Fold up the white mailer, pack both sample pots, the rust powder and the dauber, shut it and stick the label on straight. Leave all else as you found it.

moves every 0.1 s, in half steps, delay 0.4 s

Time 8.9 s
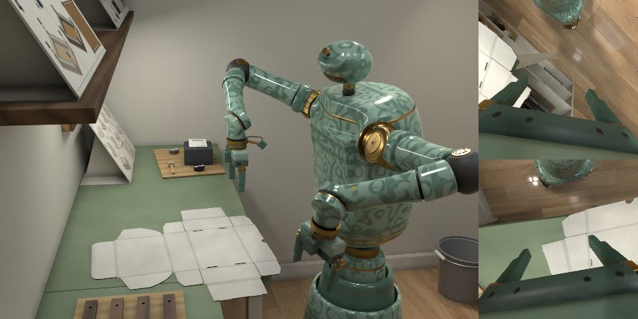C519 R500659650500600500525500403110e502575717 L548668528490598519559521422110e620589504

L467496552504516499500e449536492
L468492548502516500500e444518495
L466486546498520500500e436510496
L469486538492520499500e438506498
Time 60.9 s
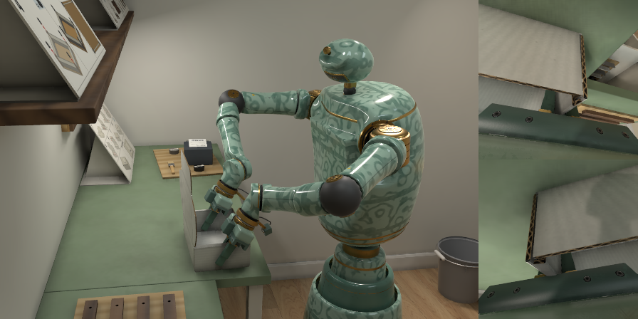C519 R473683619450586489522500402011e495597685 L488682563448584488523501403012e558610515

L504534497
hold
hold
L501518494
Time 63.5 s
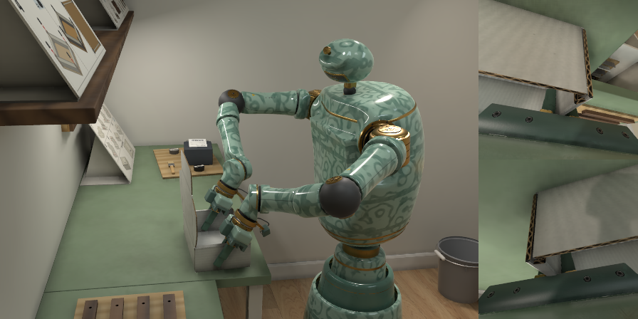C519 R473683619450586489522500402010e495597685 L487682562448584487524500403010e558611516

hold
hold
hold
R500506498500500504500 L502512500500500504500e500502500
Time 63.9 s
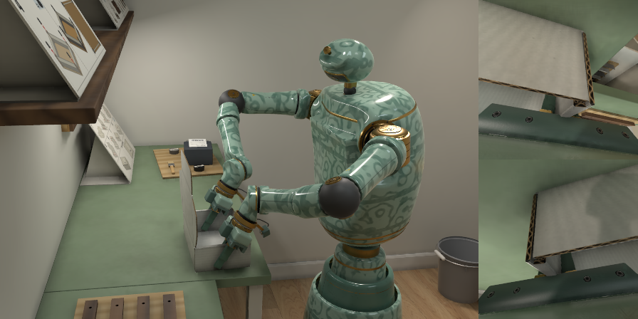C519 R473683619450586489522500402010e495597685 L487683562449585488524501403010e557611516

R500496500500500502520 L502496502500500502520
R500494498 L502492502
hold
R500498500 L500498500
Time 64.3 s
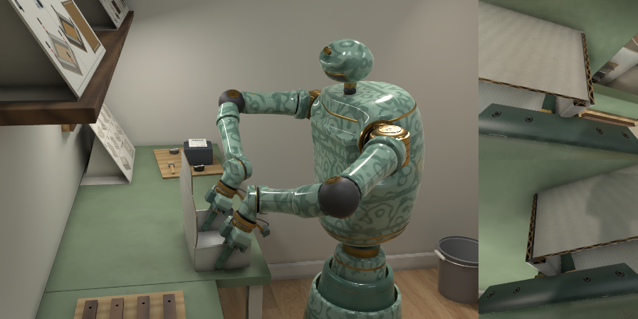C519 R473683619450586489522500402010e495597685 L487684562450586488524500403010e557611516

R500494502 L500494500500500500500
R503468504501500494500 L504468502501504494500
R507438505503500488500 L510438503503506488500
R508426503e507440511 L512426501503512488500
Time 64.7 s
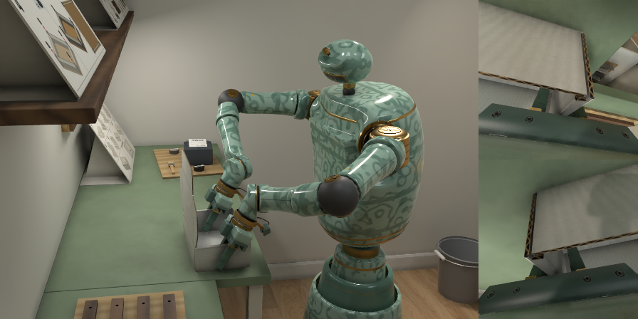C519 R473682618450586489522500402030e495597685 L488683562450586488524501403030e557610516

R505426505500500496500 L510428497501518492500
R501420522500504498500 L508424487501536494500
R498416546500510496505 L505422472501552492503
R498442582499520496500 L503430462501564492500
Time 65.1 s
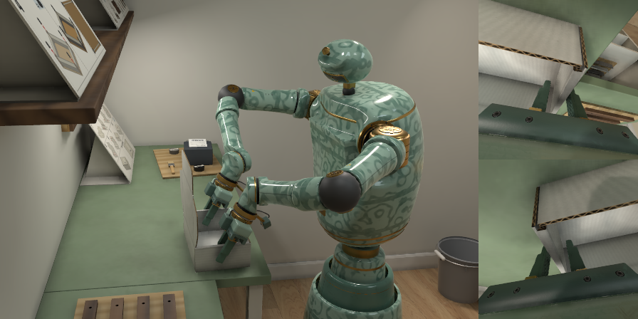C519 R474675619454588489522500402030e495591687 L488676563453588490522501402030e558605515

R494474614499526494505 L499446456501570492500
R488494629499528492500 L496458451501570490500
R486500631499530492504 L496464451501570490500
R483502633501532492500 L496466451501572492500
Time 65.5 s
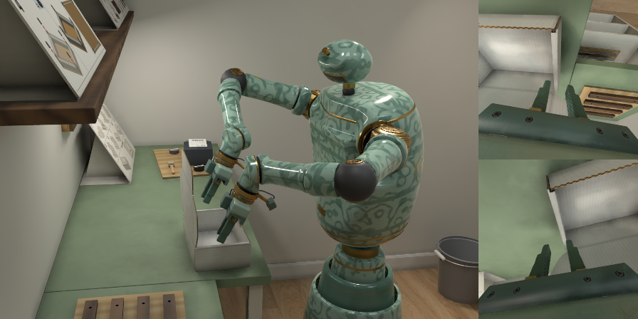C519 R474658624455589491519499402035e498578694 L490659559457590502496501400033e566597510

R484500631501530492504 L496468451501570492503
R484500631499530494500e543528608 L496470453501566492500e464488518
R484502631499530494504e549538605 L497472461499558492500
R483502633499530492500e554550597 L499482478499536496500
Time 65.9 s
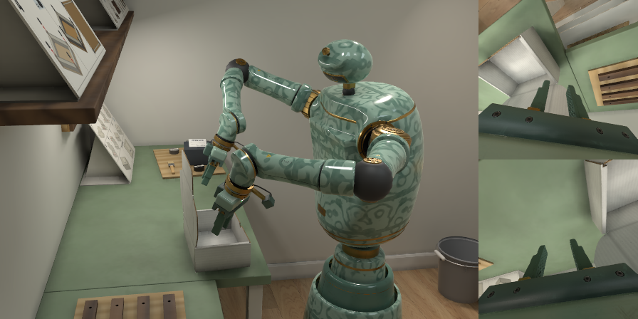C519 R472654650458591498499497400044e502575717 L489649549471593523447504415033e572596507

R483500633501530492504
R484500631501532494500
R486500629499532494505e559540564
R486502631499530492500e560540554
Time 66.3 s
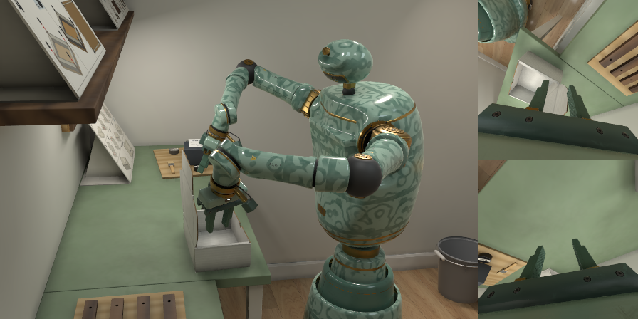C519 R469654678463593505477496403052e511580740 L488642539490594534413509451036e565595510

R483502633501530492504
R484506631501530494500
R486512627499528494503
R488520615501526494500
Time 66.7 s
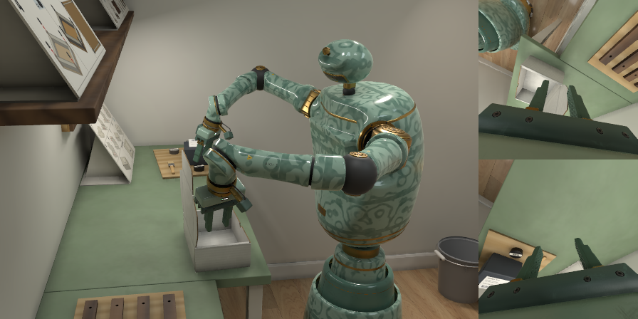C519 R466654706470595511456496411061e525589757 L488642538493594534411509456036e564594511

R490526599500524496500
R492524580500518496500
R495520560500514496500
R498512534
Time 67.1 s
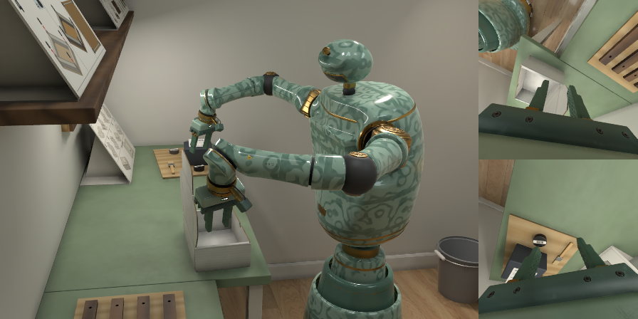C519 R463656733478597514438498422068e535596765 L488642538493594534411509456036e564594511

hold
hold
hold
hold
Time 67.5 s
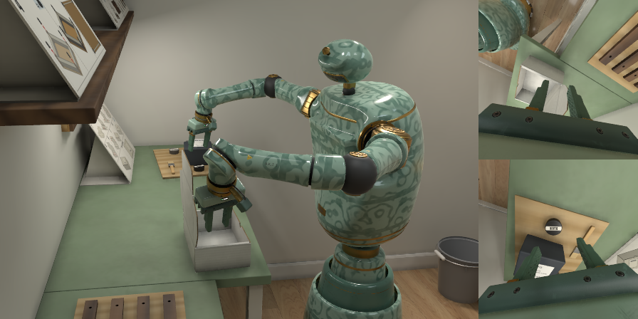C519 R461661751484597516427500431068e537598766 L488642538493594534411509455036e564594511

hold
R502498502
hold
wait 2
R506532499
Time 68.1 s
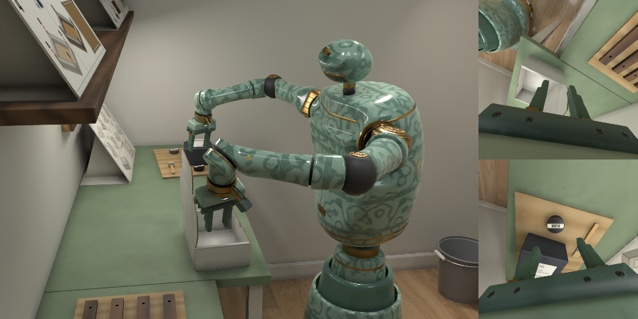C519 R461661752484597517427500432068e538598766 L488642538493594534411509455036e564594511

R509566495
R507580495
R504578499
R504562500
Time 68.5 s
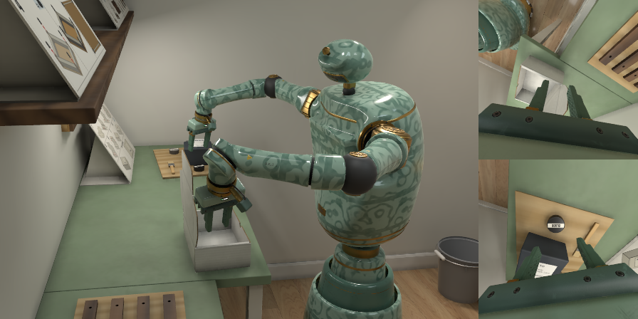C519 R461662752484597517427500432068e538598766 L488642538493594534411509455036e564594511

R502542498
R502520498
hold
hold
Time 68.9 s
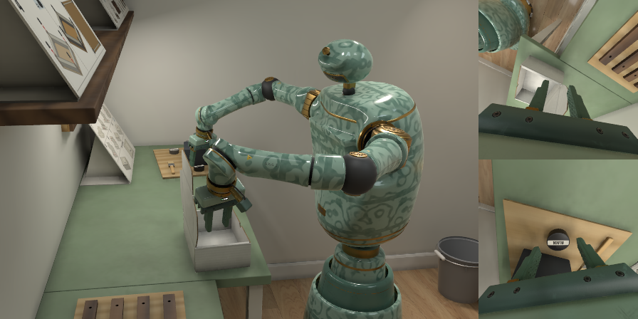C519 R463679752485597517427501432068e536601765 L488642538493594534411509455036e564594511

R500498502500500500487
hold
hold
hold
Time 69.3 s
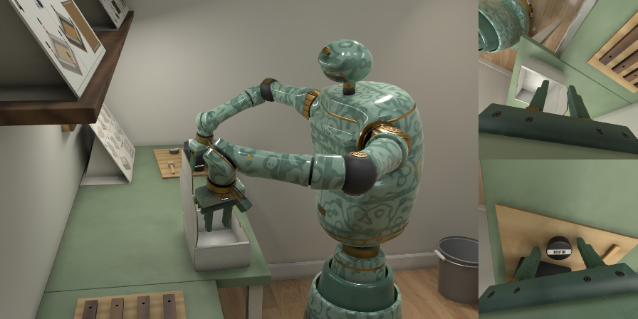C519 R463683752484597517427500432068e534601765 L488642538493594534411509455036e564594511

R502500498500500500460
R502500500500500500460
R502500500500500500490
R500500500500500500490
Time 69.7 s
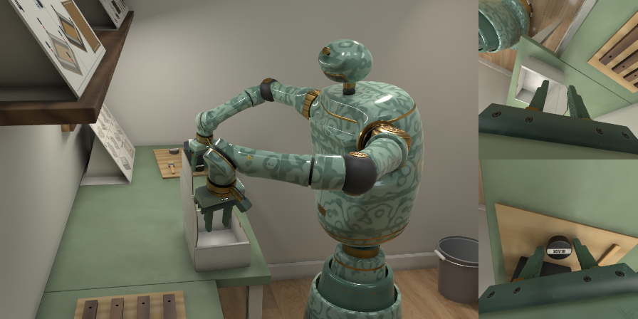C519 R463683752484597517427500432055e534601765 L488642538493594534411509455036e564594511

R500500500500500500490
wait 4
R502476500
R502450500
R500420500
R501400494
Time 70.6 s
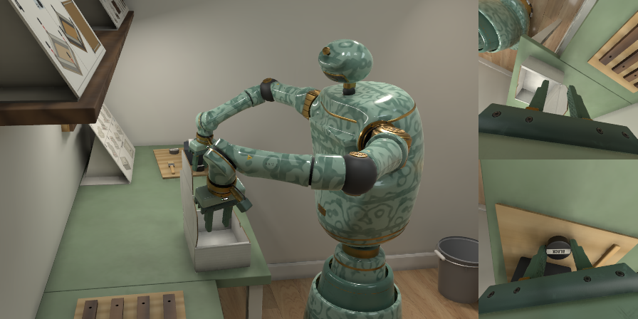C519 R463683752484597517427500432044e534601765 L488642538493594534411509455036e564594511

R504396470500494500500
R508406438500488500500
R512442403500480498500
R516482375500474498500e460476479
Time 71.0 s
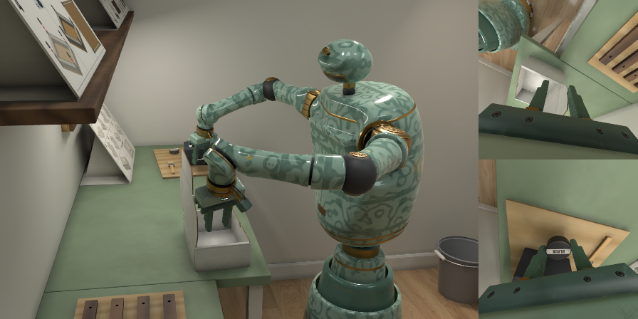C519 R463673752484597517427500432044e537600766 L488642538493594534411509455036e564594511

R517500363500472498500e449472469
R520500359498470500500e444472461
R520500359498470500500
R520500359498472500500
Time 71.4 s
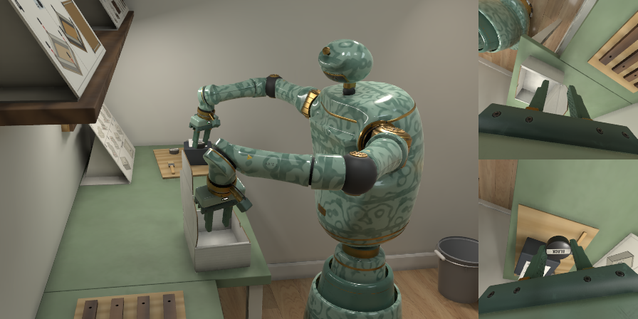C519 R464654739482597516433500426044e537598766 L488642538493594534411509455036e564594511

R520502359498472500500
R520500359498470500500
R520500359498470500500
R522500360498470500500
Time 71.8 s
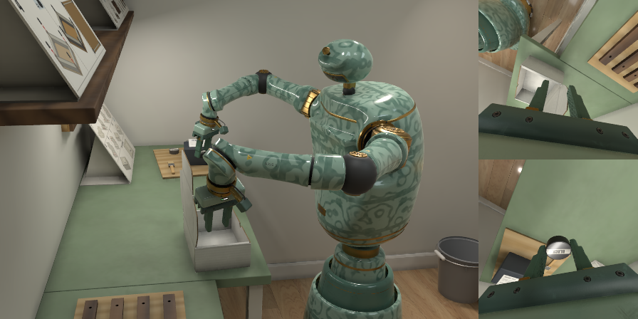C519 R467654709479597512450500413044e525592758 L488642538493594534411509455036e564594511

R522502360498470498500
R520500359498470500500
R520504359498470500500
R520506359498470500500
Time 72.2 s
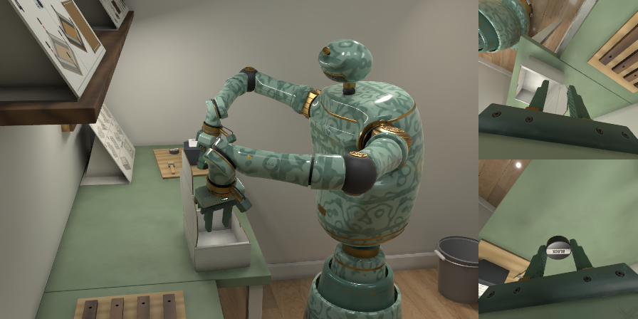C519 R471654679477597508470500405044e510587741 L488642538493594534411509455036e564594511

R520514359498472500500
R519518363498472500500
R520520373498474502500
R518520387496476501500
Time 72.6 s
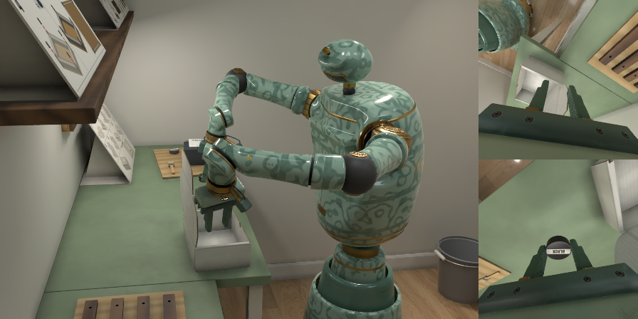C519 R474655650477597503491501400044e499585717 L488642538493594534411509455036e564594511

R514518407496480500500
R511512431498484500500
R507506463
R504502486
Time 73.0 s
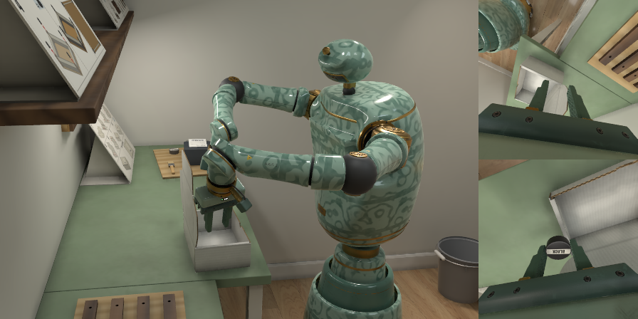C519 R477658621477597499511501401044e495589692 L488642538493594534411509455036e564594511

hold
hold
R482516496
R465534492
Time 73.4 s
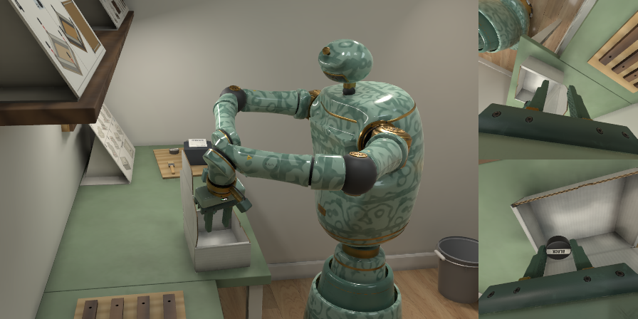C519 R479661606478597495522500403044e497593679 L488642538493594534411509455036e564594511

R457554491
R461568491
R477570493
R492562497
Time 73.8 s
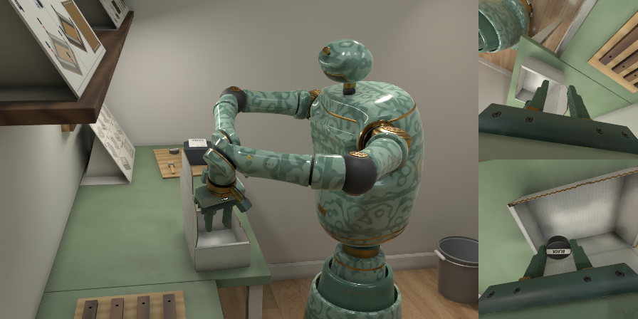C519 R478662605478597495523500403044e497594678 L488642538493594534411509455036e564594511

R500548500
R500532502
R500516500
R502504500500500502512
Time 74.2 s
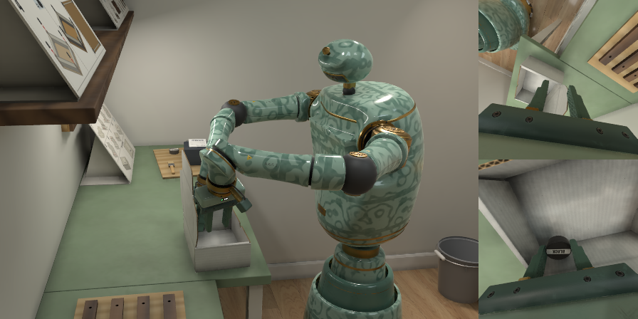C519 R470676603478597495522500403044e497605674 L488642538493594534411509455036e564594511

hold
hold
hold
hold
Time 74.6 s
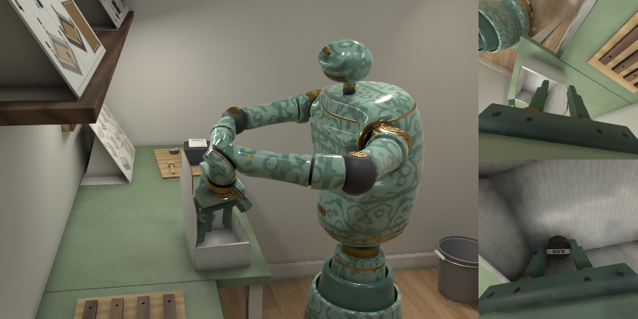C519 R470684603478597495523500403044e498610674 L488642538493594534411509455036e564594511

hold
R500466500 L521500495500504500500
R504430502e493452509 L542500489500508500500
R520402504e492430515 L554498487500512500500
R532392514e495422528 L556498487500512500500
R536402547 L548498490500510500500
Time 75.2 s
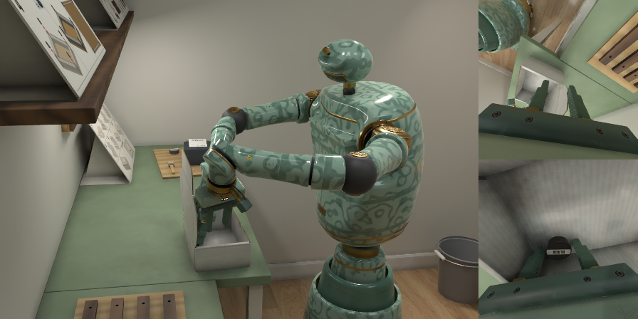C519 R470684603477597495523500403056e498610674 L488642538493594534411509455036e564594511

R534424583 L535498492500508500500
R518458613500502498500 L519498496
R506484630500504498503 L506498501500502498500
R499496635
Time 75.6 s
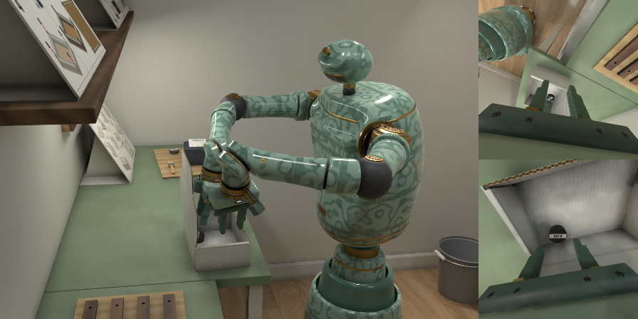C519 R473665605476597494523500403056e497597678 L498642535495594534408509462036e573595507

R497498637502502498500
R499500637
R499500635502502498500
R497500637502504498500
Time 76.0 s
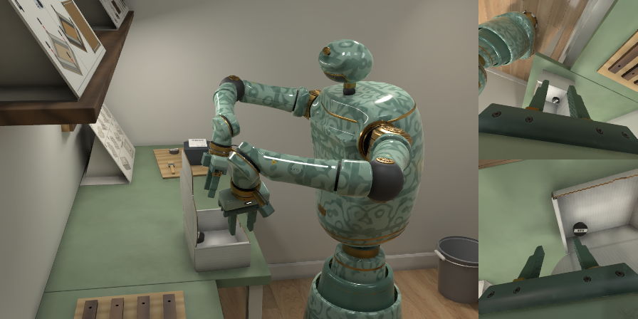C519 R478655627476597494521499402059e496587701 L503642534496594534406509466036e577595505

R497500637502504500503
R499500637
R499500637502502498500
R497500637504502499500
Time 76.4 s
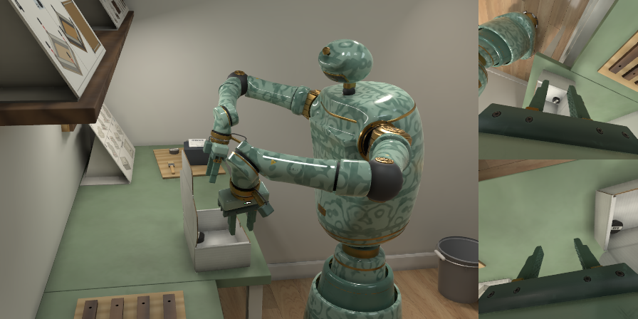C519 R478654656477597494520499402059e503588729 L503642534497594534406509466036e576595505

R497500637504504500500
R497500637
R497502637502502500503
R497502637502502498500
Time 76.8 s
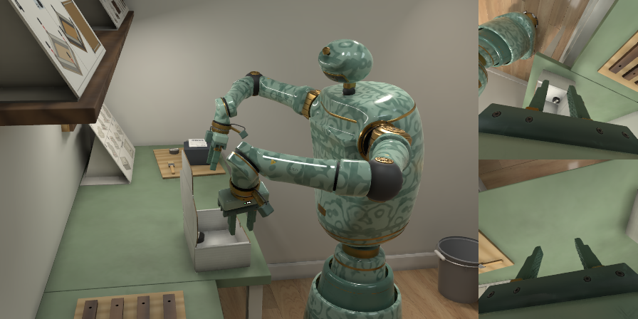C519 R477654685477597494518499402062e520593753 L503642534497594534406509466036e576595505

R499500637502504498500
R499500639
R499500637502502500500e559520513
R497500637502502500500e547518508
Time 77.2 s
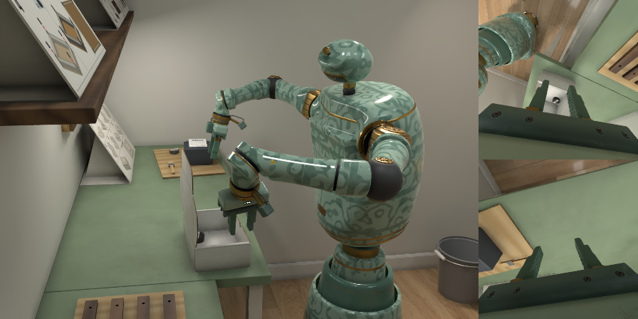C519 R477654714476597495517499401065e541600768 L503642534497594534406509466036e576595505

R497500637502504500503e534514504
R497498637e522508503
R499500637e508504501
R497500637502504500500e498502498
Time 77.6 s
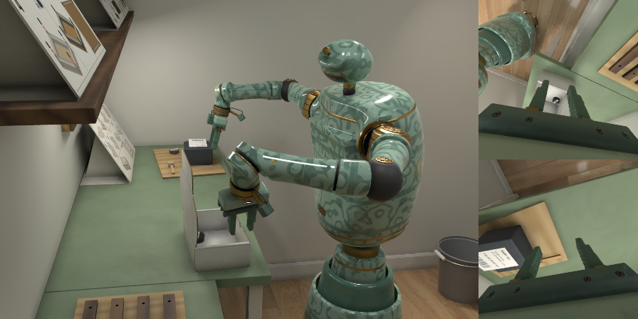C519 R477654743477597496515499401065e556604773 L503642534497594534406509466036e576596505

R497500635e484500496
R499500625
R499500609504502500500
R499500589
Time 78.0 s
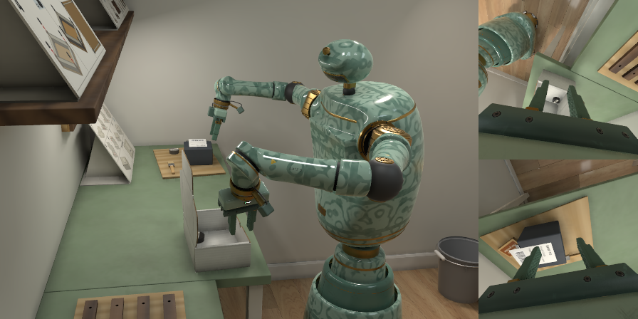C519 R476654772477597496514499401068e561606774 L503642534497594534406509466036e576595505

R500500566502502500500
R501500538502502500500
R500500514
hold
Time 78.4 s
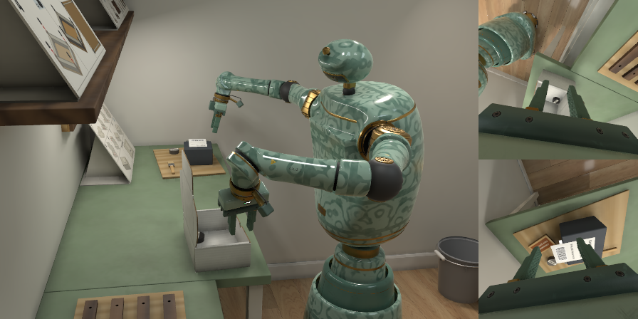C519 R476654798477597496512499401068e555604773 L503642534497594534406509466036e576595505

hold
hold
B503497502
B508492506
